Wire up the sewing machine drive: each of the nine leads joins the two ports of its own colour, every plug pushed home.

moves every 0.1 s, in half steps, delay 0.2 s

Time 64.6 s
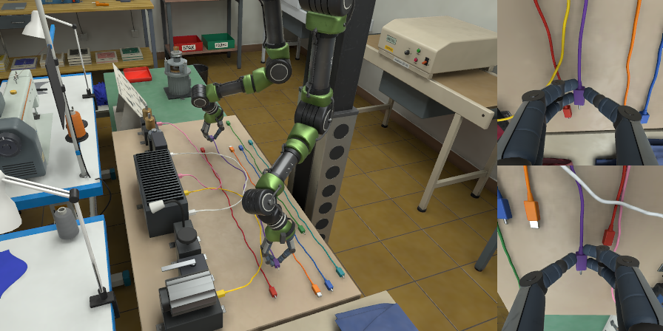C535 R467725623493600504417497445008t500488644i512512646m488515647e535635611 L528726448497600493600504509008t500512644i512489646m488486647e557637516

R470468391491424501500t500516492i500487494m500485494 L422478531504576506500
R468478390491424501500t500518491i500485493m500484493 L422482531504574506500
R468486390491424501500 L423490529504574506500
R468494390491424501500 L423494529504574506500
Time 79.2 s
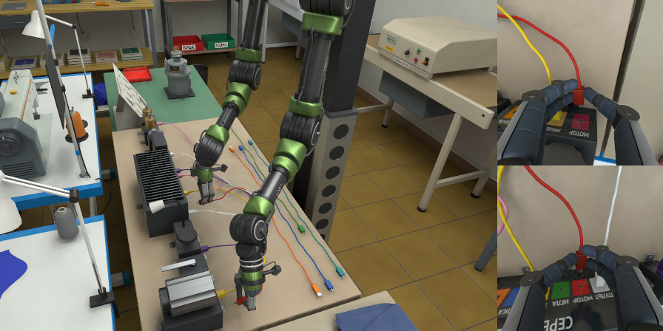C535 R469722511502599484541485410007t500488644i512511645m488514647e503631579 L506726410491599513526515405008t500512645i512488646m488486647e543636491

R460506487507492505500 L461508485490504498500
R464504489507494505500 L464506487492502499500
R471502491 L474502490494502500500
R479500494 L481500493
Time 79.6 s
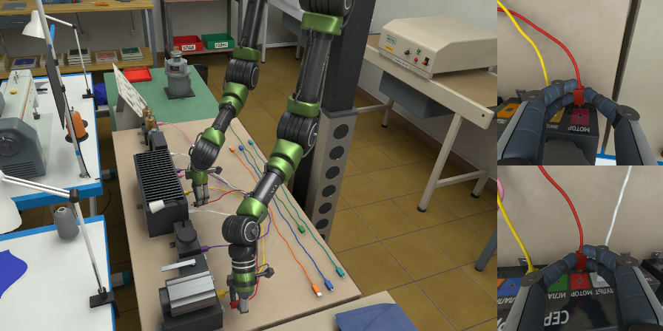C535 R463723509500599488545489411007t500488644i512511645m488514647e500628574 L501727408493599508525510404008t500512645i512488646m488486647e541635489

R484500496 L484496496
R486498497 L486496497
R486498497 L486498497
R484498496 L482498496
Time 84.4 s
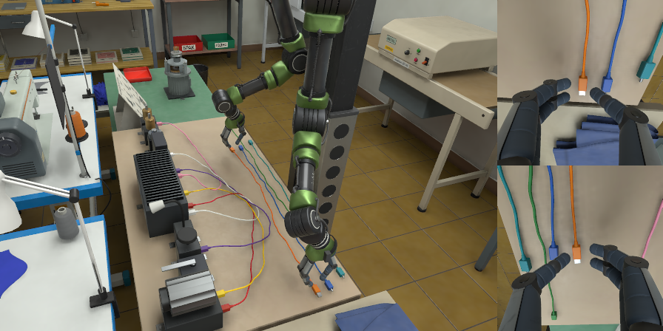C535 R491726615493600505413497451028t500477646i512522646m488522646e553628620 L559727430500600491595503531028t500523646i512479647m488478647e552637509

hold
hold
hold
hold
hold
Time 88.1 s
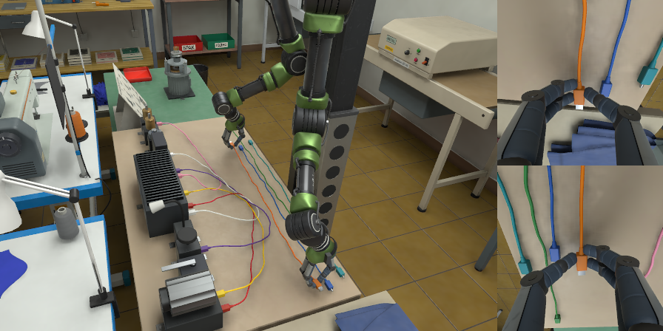C535 R491729616494600506412497453009t500488645i512512646m488515647e552629618 L559729431500600491594503533009t500513645i512488646m488486647e552637508

R496496494500496500500t500515493i500488495m500486495 L493496502500506500500t500485493i500512495m500514494
R490492481498488499500t500519490i500485493m500483493 L482492504500512500500t500481491i500515494m500517493
R479482460497476501500t500520490m500482493 L463486508501528503500t500480490i500515493
R469474439496462500500 L445480511503542503500i500515493m500518493
R458464418496448500500 L424474515503556503500t500481491
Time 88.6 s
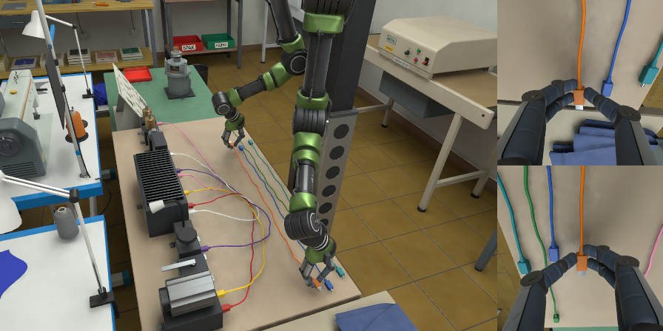C535 R491729615494600506413497452008t500489644i512512646m488515647e552629619 L558729431500600491595503531008t500512644i512488646m488486647e552637508

R453458403494438500500 L410470518503566503500
R446456392494434500500 L401470519504572506500
R446460388492432499500 L399472520504574506500
R444468387492430499500 L399478520504576506500
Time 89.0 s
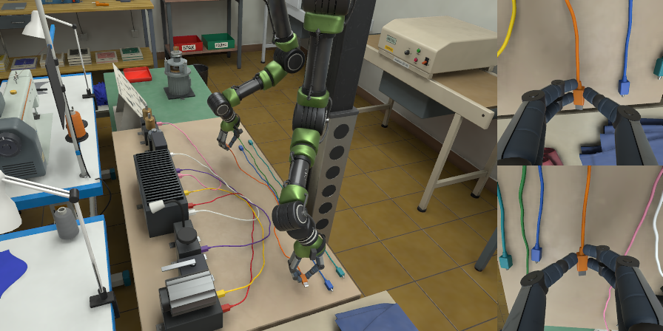C535 R485724604493600502427496432007t500489644i512512646m488515647e545631628 L547725432496600493600504506008t500512644i512489646m488486647e553637512

R446476388494430500500 L399484520504576506500
R446486388493430502500 L399490520504576506500
R446492388493430502500 L397494519504576506500
R446496388491430501500 L397496519504574506500
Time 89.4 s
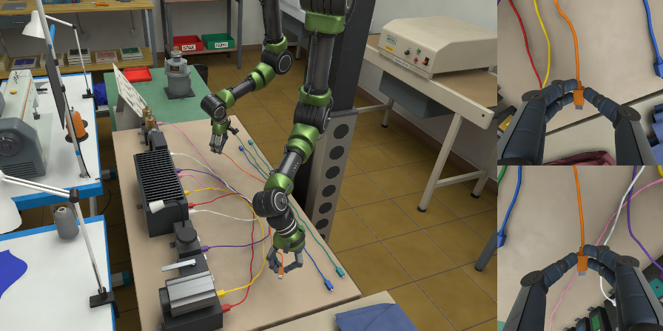C535 R476718587493600496457493410007t500489644i512512646m488515647e533634628 L531722435492600498594507466008t500512644i512489646m488486647e556637516

R444498387491430501500 L397498519504574506500
R444500387493430502500 L397500519506576507500
R445502390493432502500 L399504520504574506500
R449508396493436502500 L406510518504570506500
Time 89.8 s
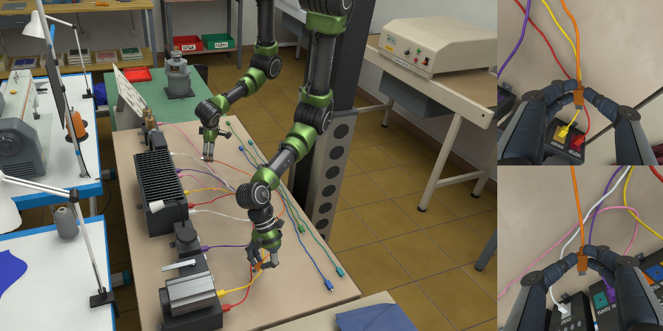C535 R467718569496599490493489401007t500489644i512512646m488516647e522637621 L515721438490599504572510432008t500512644i512489646m488486647e557637514

R455516409494442500500 L417516516504562506500
R466522430496456500500 L438520513502548505500
R477522453497470501500 L458522510503532503500
R490516475497482501500 L476516506501518503500
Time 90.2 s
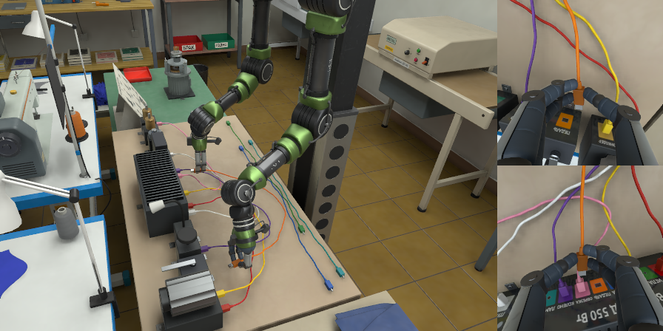C535 R459719552500599485528486405007t500489644i512512646m488516647e513637610 L500723441491599510541513410008t500512644i512489646m488486647e554637510

R495508490
hold
hold
hold
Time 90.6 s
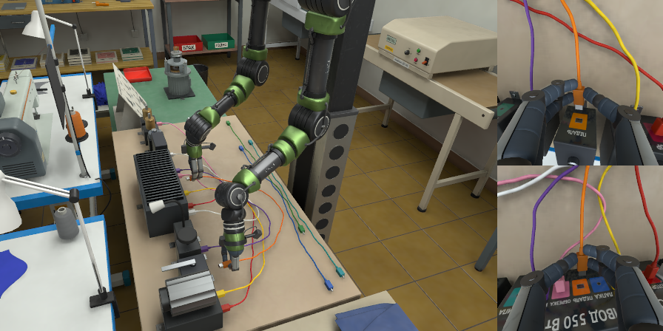C535 R456722546502599485541485410007t500489644i512512646m488516647e510637605 L494726442491599513527515405008t500512644i512489646m488486647e552637508

R496500500502502501500 L496500500
R488502498 L488502498500502500500
R475506493504502500500 L476504491
R465508491506500500500 L464506487502504501500
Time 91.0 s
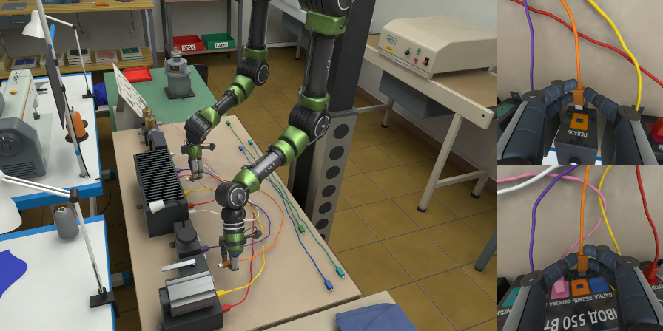C535 R456722546502599484541485410007t500489644i512512646m488516647e510637605 L494726442491599513527515405008t500512644i512489646m488486647e552637508

R463508491506500500500 L463508486502504501500
R465506491 L466506487
R475504493504500501500 L476504491
R481500495 L481500495
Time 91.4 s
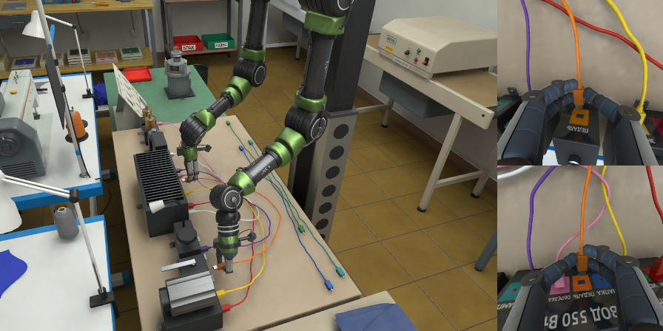C535 R451723544502599487541488409007t500489644i512512646m488515647e506636601 L489727440491599514525516405008t500512644i512489646m488486647e548637504

R484498496 L486498497
R486498497 L486498497
R486498497 L484498496
R482500496 L482498496
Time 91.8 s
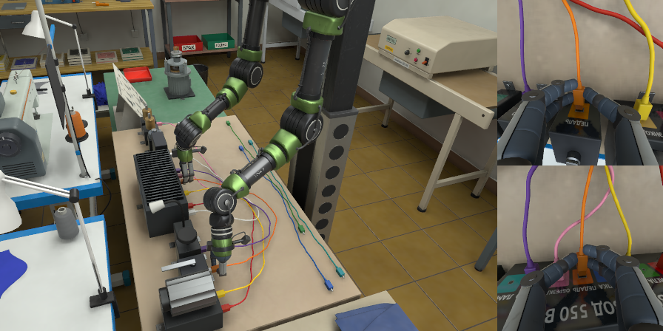C535 R447724543501599489541489409007t500489644i512512646m488515647e503636597 L485728439491599514525516404008t500512644i512489646m488486647e546637502

R474500490 L473498492
R464500487 L464498489
R459500485 L459498485
R455498483 L457496484
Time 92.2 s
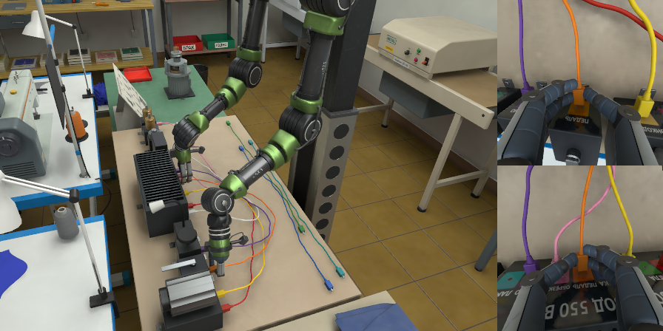C535 R446724542502599489541489409007t500489644i512512646m488516647e502635595 L484728439492599514525516404008t500512644i512488646m488486647e544637500

R455498483 L455496483
R461498485 L457496484
R474498488 L473498492
R488498493 L486498497499500504500
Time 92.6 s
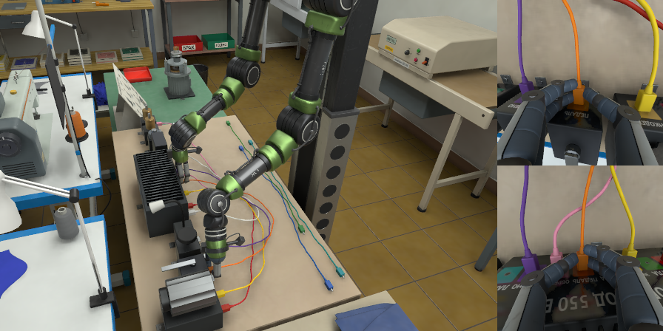C535 R444724542503599490541490409007t500490644i512513646m488516647e499634593 L482728438492599515525516405008t500512644i512488646m488486647e540636498

R501498498 L499498502
R509498503 L509498505
R509498503 L509498505
hold
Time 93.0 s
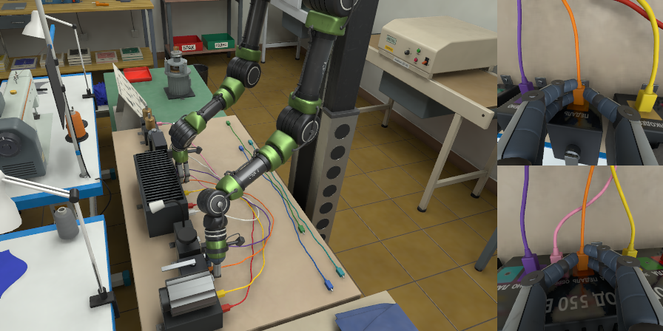C535 R444724542502599490541490409007t500490644i512513646m488516647e499634593 L482728438492599515524516404008t500512644i512488646m488486647e541636498

hold
hold
hold
R502498501t500515492i500486494m500483493 L500498504t500484492i500513494m500516493
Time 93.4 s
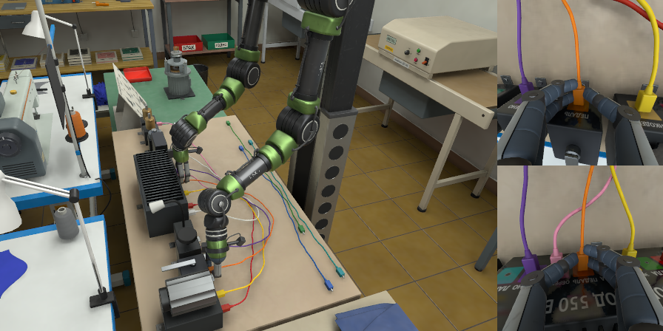C535 R444724542501599489541489409007t500490644i512513646m488516647e501635595 L482728438491599515524516404008t500512644i512489646m488486647e543637500

R500496500t500506497i500494498m500491496 L498496506t500493497i500505497m500508496
R500494500t500495501i500503500m500499499 L499492504t500504501i500496500m500499499
R502488501t500491502i500506501m500503500 L499488504t500507502i500493501m500496500
R506478502t500491502i500507501 L505478504t500507501i500492501m500495500
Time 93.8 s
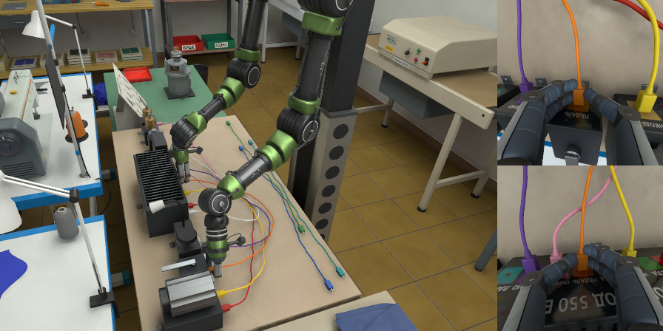C535 R444724542501599489541489409008t500489644i512513646m488516647e501635595 L482728438491599514524516404008t500512644i512489646m488486647e543637500

R512470509498502499500t500492501m500502500 L511468504500498500500
R527466521498512499500t500494500i500502500 L530462499498488499500t500502500i500498500m500499500
R542464535499526502500t500494500i500503500m500503500 L548460490498476499500t500503500i500497500m500497500
R557476553501544503500t500498500 L567472476497460497500
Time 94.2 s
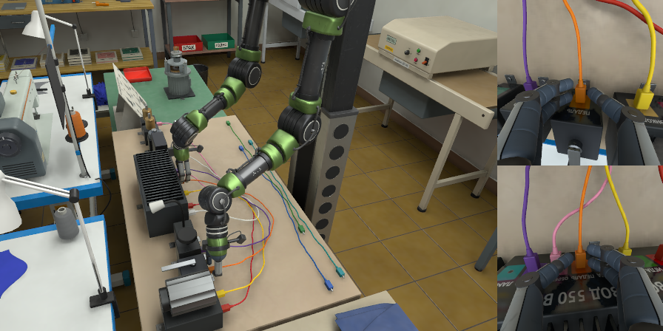C535 R445721542501599489541489409021t500480646i512519647m488518647e502635596 L483725438491599515525516404022t500520646i512481647m488481647e544637501

R567490566501560503500 L579486461497448497500
R571502573502570501500t500501500 L586498453496440494500
R571508578502574501500 L588502447496434494500
R571510580502574501500 L588504447494434493500
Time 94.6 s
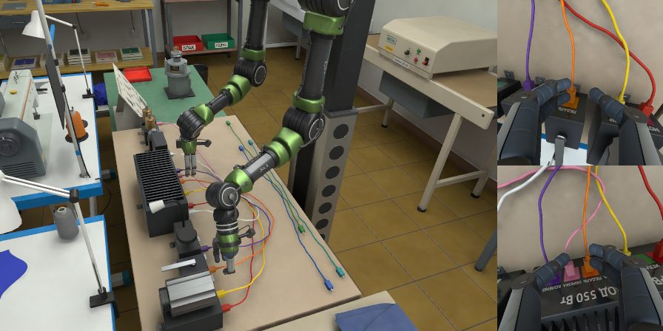C535 R452717548498599489523489403028t500476646i512521647m488521647e508637604 L491720435490599512541515410027t500522646i512479647m488479647e548637503

R571512580502574501500 L588506447494432493500
R573512580503576499500 L590506448494432493500
R573510578501576498500 L590506448494432493500
R573510578501576498500 L589504445494434493500
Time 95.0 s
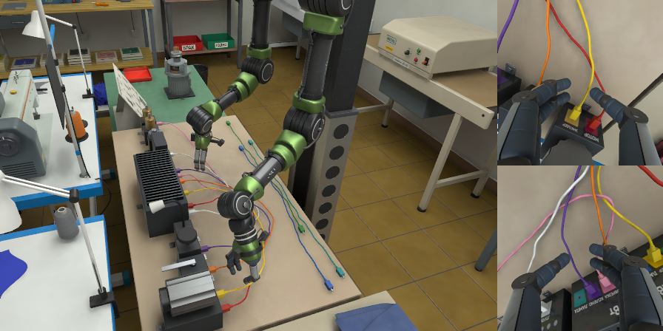C535 R463718560493599491483490402027t500477646i512521647m488521647e516637613 L505721426489599506570512430027t500523646i512478647m488478647e547637502

R571510578503576499500 L589504445496434494500
R571512578503576497500 L588504447496434494500
R571512578505576498500 L588504447496432494500
R571512578506576496500 L588506447494432493500
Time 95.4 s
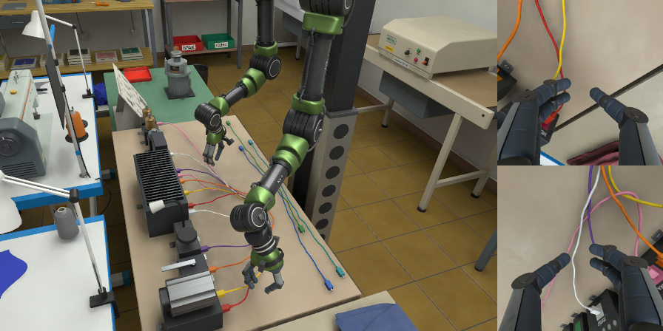C535 R474720572491599495445491417027t500477646i512521647m488521647e524636622 L518722418491600499591508459027t500523646i512478647m488478647e546637497

R571510578506574496500 L588506447494434493500
R565510571506570496500 L582504452494438493500
R559508565506562496500 L574504457496444494500
R546506549506548496500 L557502468497456497500
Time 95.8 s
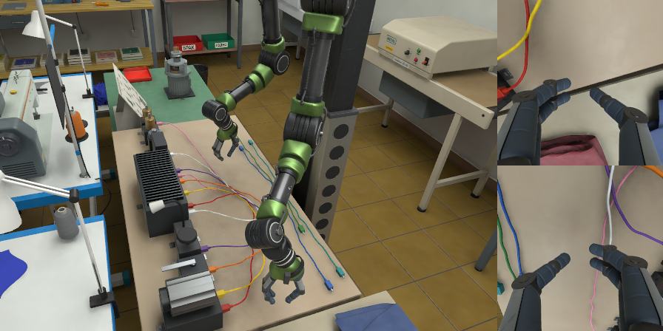C535 R485722585492600501416494446027t500477646i512521647m488521647e533634629 L532723409495600494600505494027t500523646i512478647m488478647e545635489

R534504536505534498500 L541500477499470497500
R520504520503520497500
R510502512503510499500 L510498495498492499500
hold
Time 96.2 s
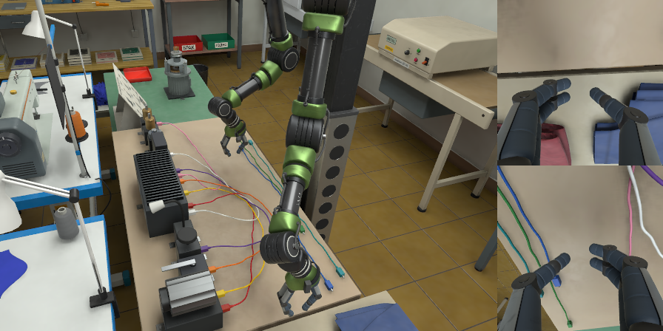C535 R493723593495600507404497472027t500477646i512521647m488521647e541631632 L542724403499600492598503520027t500523646i512478647m488478647e545633481

L502498501
hold
hold
hold
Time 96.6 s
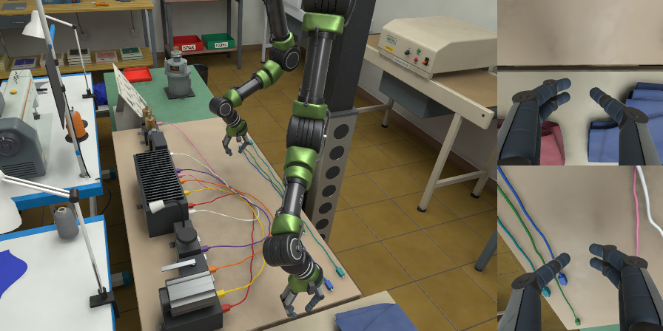C535 R494724595496600508403498477027t500477646i512521647m488521647e543631632 L543724402500600491597503524027t500523646i512478647m488478647e545633480

R500500500
B494493504
B485482509
L502496507500500500500 B475469516
B469461520
L505490515 B465457522
